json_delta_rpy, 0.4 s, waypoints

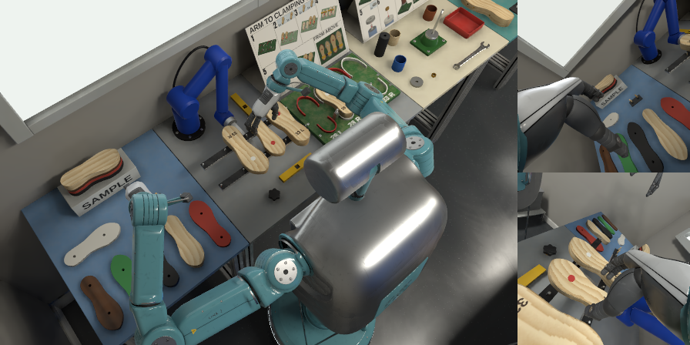R 502 -79 167, 0 0 -100, 0 100 0, 69, tips 15 4 124, 21 88 125, 4 89 126. L 399 390 331, 0 0 -100, -100 0 0, 96, tips 15 12 123, 21 -106 124, 4 -106 125. Base. Camera -130 463 1345, 37 -31 -88, -64 -77 0

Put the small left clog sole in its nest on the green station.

{"right": {"position": {"x": 0.6, "y": 1.2, "z": -29.2}, "rotation": {"roll": 0.0, "pitch": 0.0, "yaw": -0.5}, "grip": 0.54, "thumb": {"thumb_x": 0.1, "thumb_y": 9.6, "thumb_z": 0.0}, "index": {"index_x": 0.0, "index_y": -9.1, "index_z": 0.0}, "middle": {"middle_x": 0.0, "middle_y": -9.0, "middle_z": 0.0}}, "left": {"position": {"x": -0.2, "y": 0.0, "z": 0.0}}, "base": {"forward": -0.1, "left": 0.1, "turn_left": 0.0}}
